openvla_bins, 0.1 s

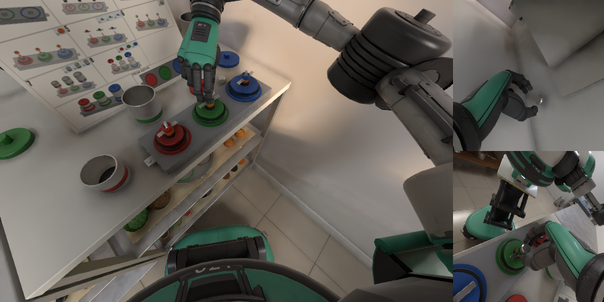R -45 -148 379, -5 55 83, -22 81 -55, 28, tips 15 25 124, 24 67 126, 7 68 126, -10 41 66, -21 39 60. L -568 -233 458, -20 36 91, -61 68 -40, 38, tips 15 -20 124, 23 -73 125, 6 -73 125, -10 -40 66, -22 -39 60. Base. Camera 352, 4 -49 -87

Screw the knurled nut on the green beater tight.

128 128 128 128 128 128 18 128 125 128 128 125 128 128 126 128 128 128 128 128 128 128 128 128 128 128 128 128 101 128 128 128 128 128 128 128 128 128 128 128 128 128 128 128 128 128 128
